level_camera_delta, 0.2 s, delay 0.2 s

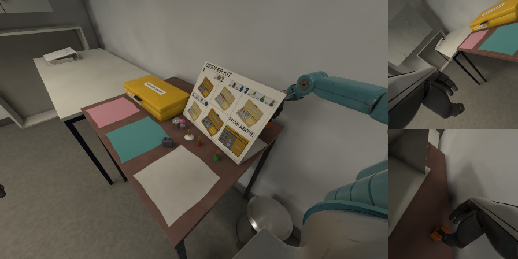R 370 410 588, 0 100 0, -18 0 98, 36, tips 15 22 124, 21 73 126, 5 73 125. L -447 342 138, -5 100 7, 56 8 -82, 32, tips 15 -23 124, 22 -71 125, 4 -70 125. Base. Head -34 41. Camera 495, 0 66 75, 100 0 0

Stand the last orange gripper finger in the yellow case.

R498534500500502500499t500500500i500499500m500500500 L500500500500500500501t500500500i500501500m500500500 B500500500 E500500
